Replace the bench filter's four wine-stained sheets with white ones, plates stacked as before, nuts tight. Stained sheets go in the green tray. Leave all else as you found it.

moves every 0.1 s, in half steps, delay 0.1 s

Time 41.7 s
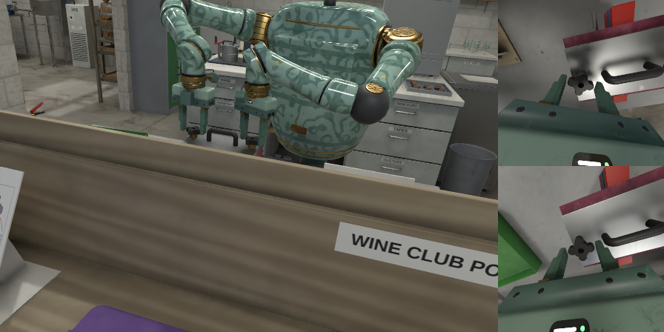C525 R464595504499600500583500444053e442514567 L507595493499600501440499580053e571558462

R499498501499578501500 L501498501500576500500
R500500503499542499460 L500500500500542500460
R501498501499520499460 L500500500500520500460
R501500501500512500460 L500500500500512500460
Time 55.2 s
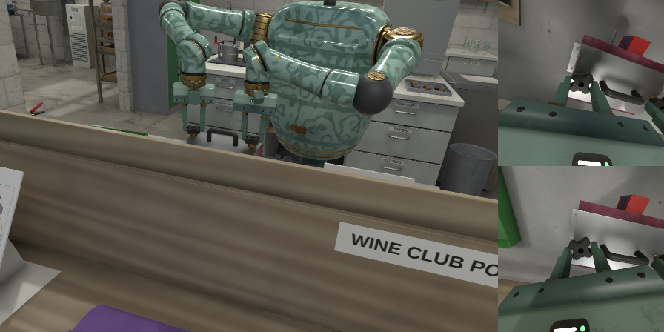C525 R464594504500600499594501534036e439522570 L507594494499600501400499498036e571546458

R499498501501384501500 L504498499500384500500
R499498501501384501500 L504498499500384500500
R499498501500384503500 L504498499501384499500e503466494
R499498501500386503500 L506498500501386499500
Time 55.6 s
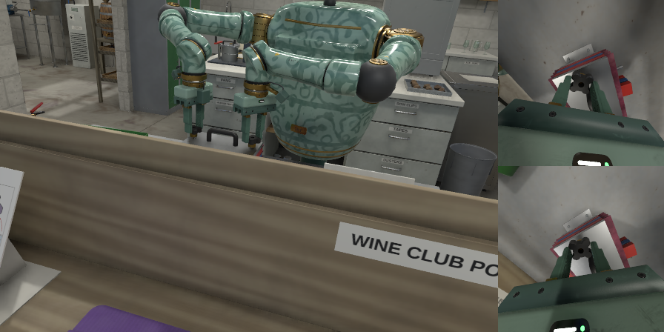C525 R464594504500600499537501593036e438527571 L507594493498600500434499425036e571539457

R497498500500386503500 L506498500501386499500
R499498499500384503500 L506498500501384499500
R499498499500384503500 L507498502501384499500
R499498499500386503500 L507498502503384497500e499464501
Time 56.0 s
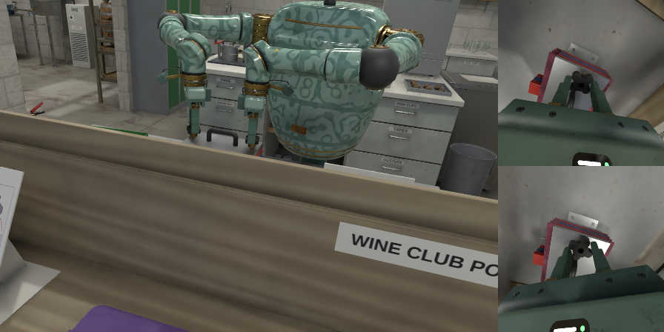C525 R464594505500600500456500590036e438533571 L507594493498600500512500401036e571531457

R499498499499386501500 L506498503504386499500
R500498497499386501500 L506498503503386500500
R500498497499384501500 L506496503501384499500
R500498497499384501500 L504496504503384497500
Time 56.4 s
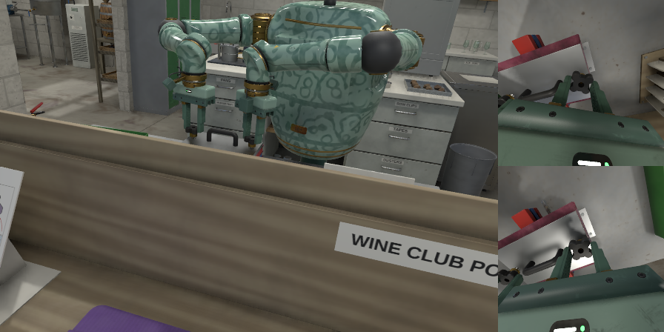C525 R464594505500600500404500528036e438538572 L507594493498600500582502442036e570523458

R500498497499390501500 L503498503504392499500
R500498497499422501500 L503498503503422500500
R502498496497458500500 L503498503500458500500e501490501
R502498496499480499500 L501498504500480500500
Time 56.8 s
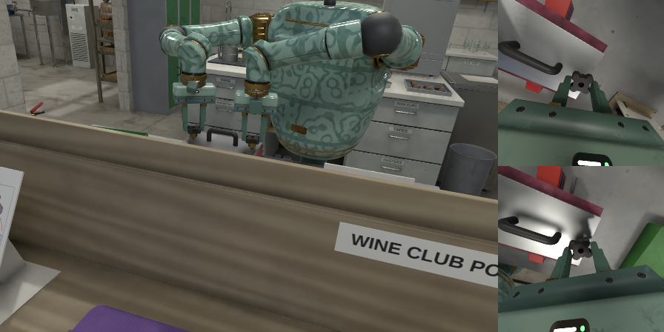C525 R464594505499600500407499463036e439542572 L507594493498600500600502505036e569517460

R502498496497488500500 L501498504501488499500
R503494497 L501496504
R503492497 L501494504
hold
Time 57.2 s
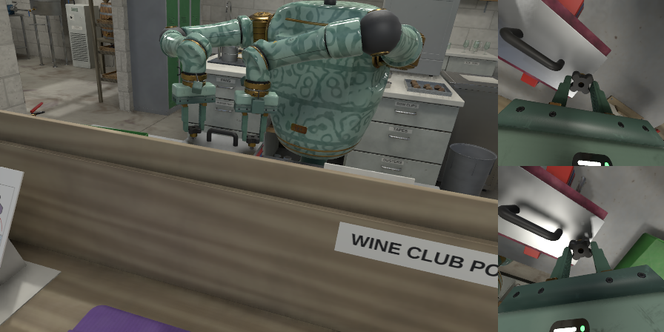C525 R464594505499600500410499456036e439542572 L507594493499600500599501512036e569517460

L501496499
R500498500 L501498499
hold
hold
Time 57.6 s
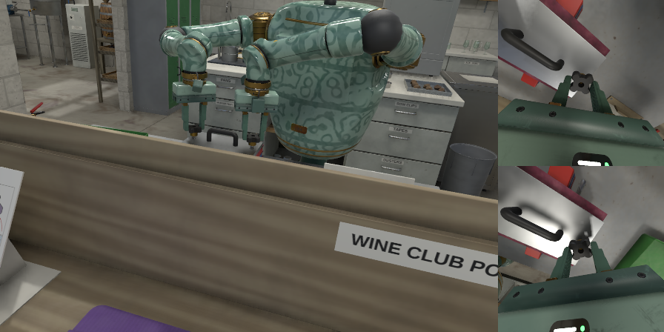C525 R464593504499600499410499456036e439542572 L507593493499600501599501512036e569517460

hold
R497486500501502501500 L507484493500502500500
R493474501501506501500 L518470484500504500500
R487476501500518500500 L541474462500510500500
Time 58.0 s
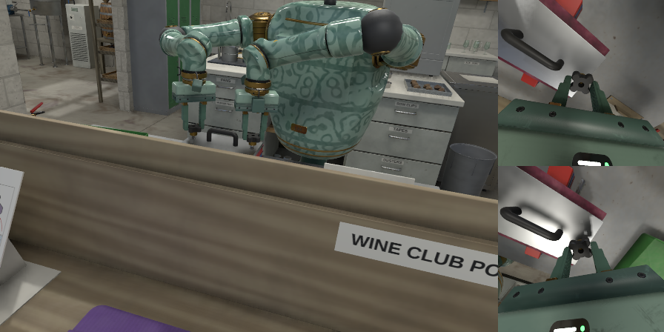C525 R463592504499600499410499457036e439540572 L508591492499600500599501511036e571515459

R483488502500528500500 L563490438500516500500
R477496502500536500500 L578500422500520500500
R474498502500538500500 L582508421500522497500
R473498503500538500500 L573530429500526497500
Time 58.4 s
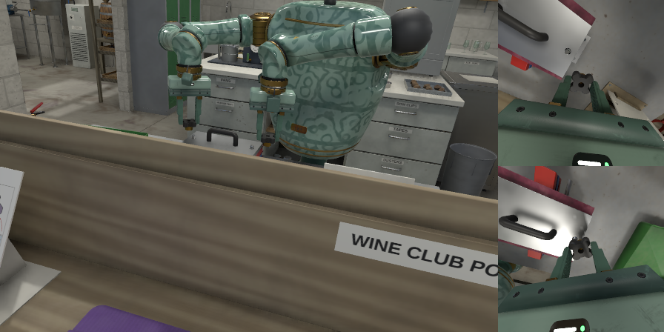C525 R459589505499600499403499477036e438538574 L521589479498600501600502499036e590516451

R472498505500538500500 L560556441499528499500
R470498503500538500500 L538586464499526499500
R472498502500538500500 L518604484499522499500
R472500502500538500500 L506608497499518499500
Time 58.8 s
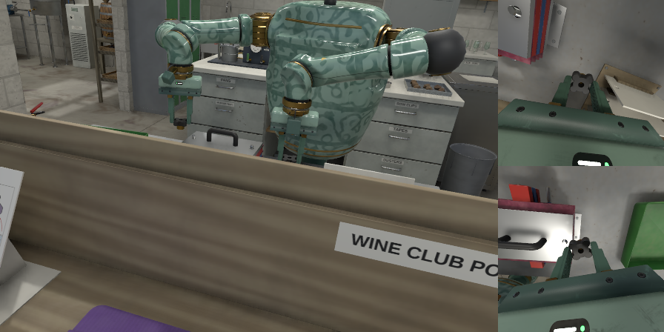C525 R453589505499600500400499505036e437537576 L532603468500600501598500480036e598528448

R473502503500538500500 L501602501499514501500
R476504503500538500500 L500584503499508501500
R477504502499538501500 L501562501
R480506502499538501500 L499542501
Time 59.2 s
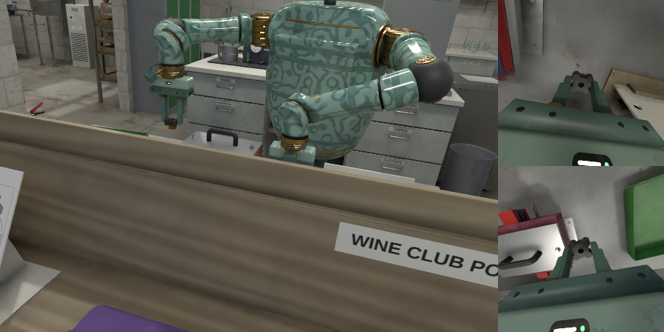C525 R448590506499600500406499533036e437536577 L532623468500600500596500472036e596540449

R483508502500536500500 L499528501500500500524
R483510502500538500500 L500514500
R484510501500538500500 L501500501
R487512501500538500500 L501482501
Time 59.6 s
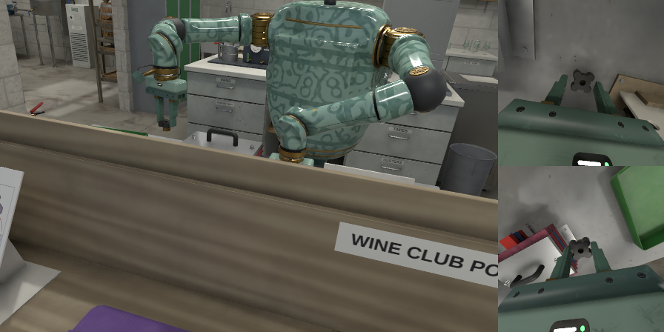C525 R444592506499600500418499557036e436536578 L532628468500600500596500472060e595543449

R490516501500538500500 L500464500
R491518503500538500500 L500442500
R493520501500538500500e499498501 L499422501
R494520503499538501500 L499408501
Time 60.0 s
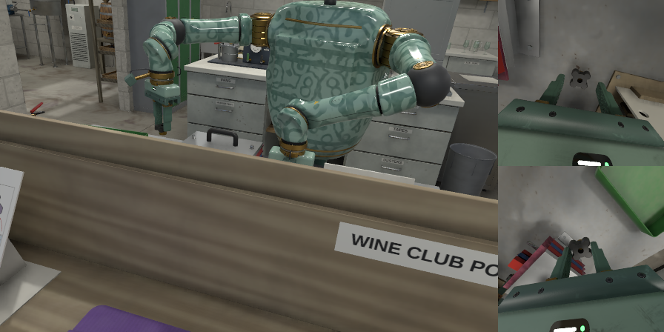C525 R442596506500600500437500578036e436536578 L532619468500600500596500472060e597536448

R496522501499538501500 L501402501
R499524501500538500500 L500398500
R500528500500538500500 L503402500
R500528500500538500500 L516416496
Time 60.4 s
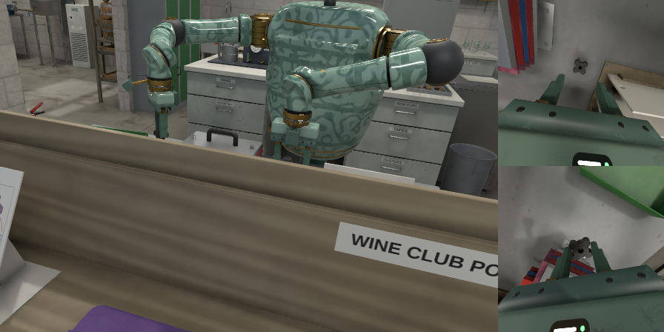C525 R441601506499600500461500592036e436537577 L532599468500600500596500472060e600523448

R501528501500538500500 L529434492
R501526501500536500500 L534462493
R501526501500538500500 L531484493500506500495
R501528501500538500500 L520498495500542500500
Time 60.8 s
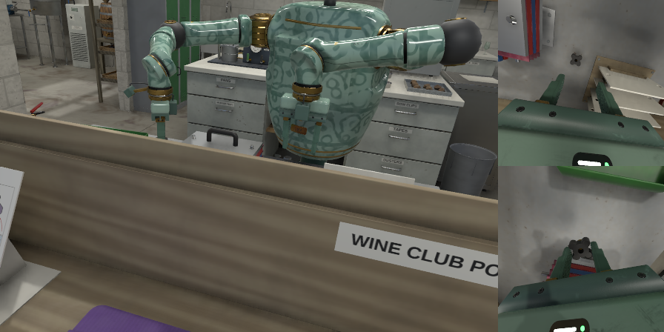C525 R441607506500600500488500599036e437540577 L537587467500600500596500472060e607518449

R500528500500538500500 L507500499500584500500
R500528500500538500500 L501500501501604499500
R501528501499536499500 L500500500501608499500
R501540501499530501500 L500500500500608500500
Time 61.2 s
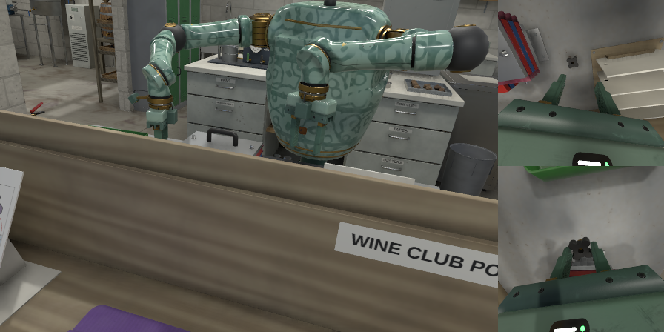C525 R441613506500600501516499599036e437542576 L539587466500600500564500423055e609523448

R501550501499522501500 L501500501500608500500e503532497
R501554501500512500500 L501500501500610500500
R500548500 L501500501500608500500
R500538500 L501500501500608500500
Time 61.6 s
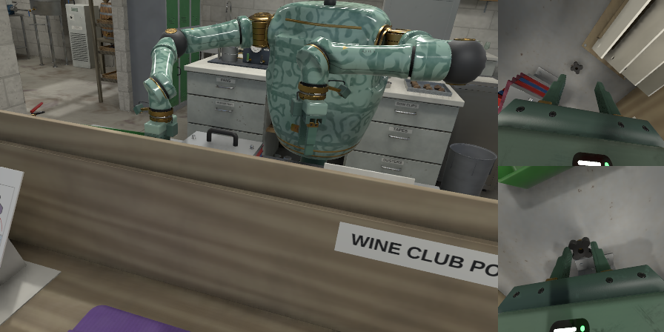C525 R441624506500600500529500596036e439547575 L539587466500600500490500400055e609529447

R500526500500500500524 L501500501500608500500
R501512501 L500500500500608500500
R503500500 L500500500500608500500
R500478500 L501498501500608500500e499534501
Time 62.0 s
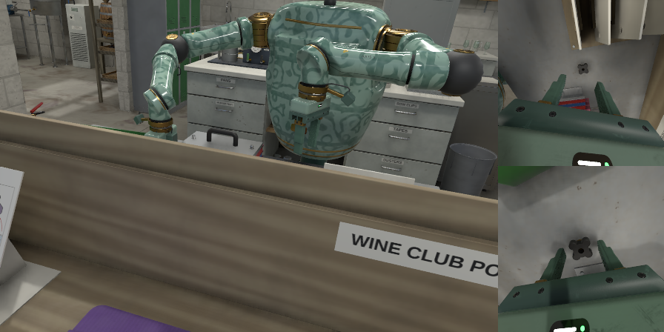C525 R441629506500600501529499596060e440549574 L539587466500600500423500436055e609534447

R500456500 L501498501500608500500
R501426501499500501500e487456509 L501500501500608500500
R499404501500500503500e487442509 L499500501500600500500
R497390503503500509500 L500500503500564500500
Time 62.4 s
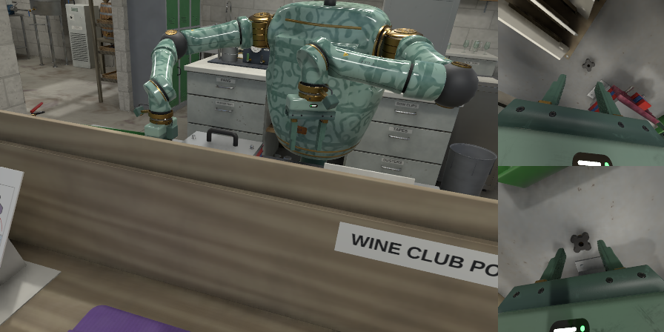C525 R441617506499600500529501596060e437541576 L539587466500600500400500509055e609541448

R497386503505500514500
R506384500506500519500 L500498500500504500500
R517390498508500520485
R547412492508500520500
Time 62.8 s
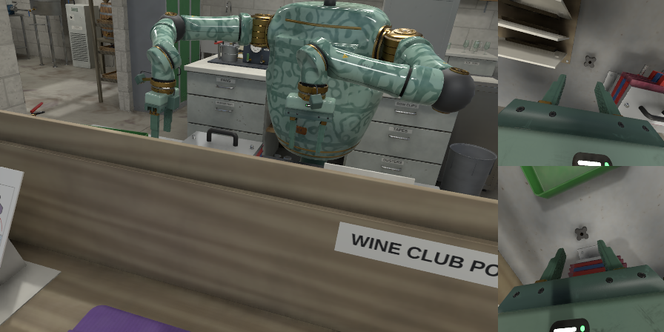C525 R441594506489599503529501596060e437527575 L539587466500600500404500528055e609542448

R577440488508500520500 L503500500
R597468483508500520500 L503500500
R605488481506500519500
R608500481505500517500
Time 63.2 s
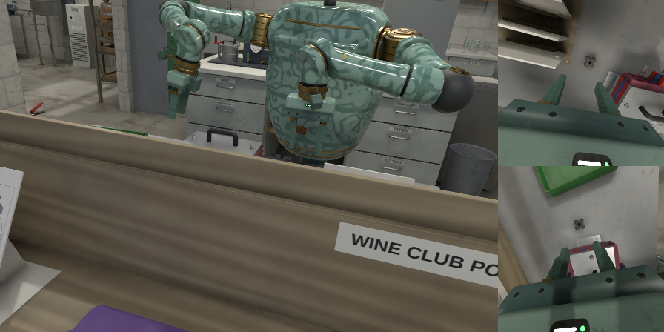C525 R457583503475596508529500596045e444517562 L539587466500600500404500528055e609542448

R607502482505500517500
R604502482505500514500
R595500482504500513500
R573500487504500510500
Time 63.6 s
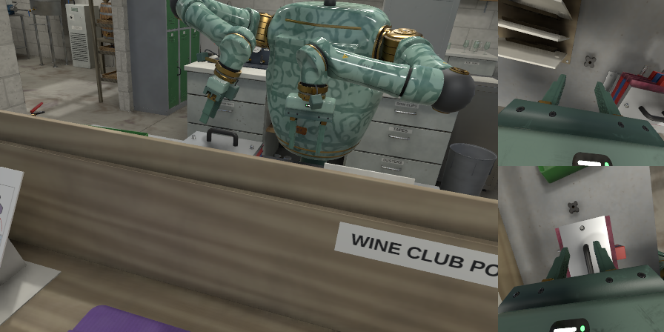C525 R480584499464592511529500596045e458511544 L539587466500600500404500528055e609542448

R550500492501500507500
R526500498
R508500500500500500500
hold
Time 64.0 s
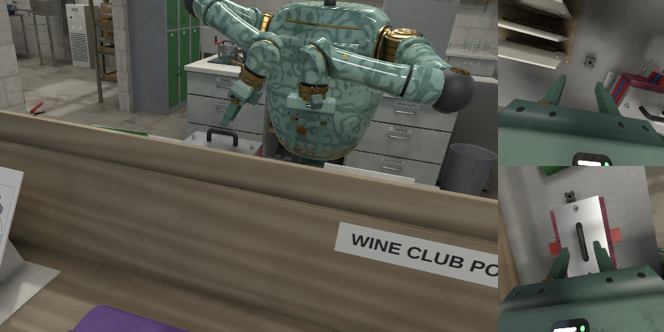C525 R489584497459591512529500596045e465510539 L539587466500600500404500528055e609542448

R499500501
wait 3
R500500500
hold
hold
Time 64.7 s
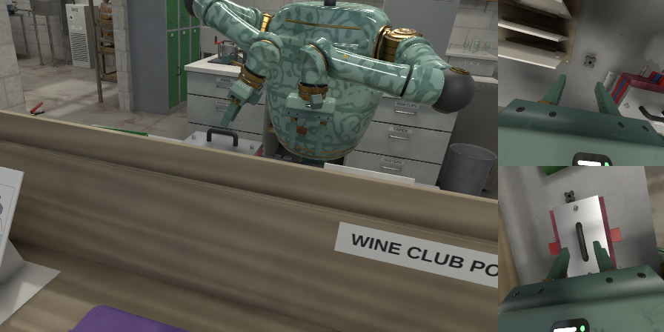C525 R488584497460591512529500596045e464510540 L539587466500600500404500528055e609542448

hold
R494512503
R491528505
R487536507499500499500
R486536505
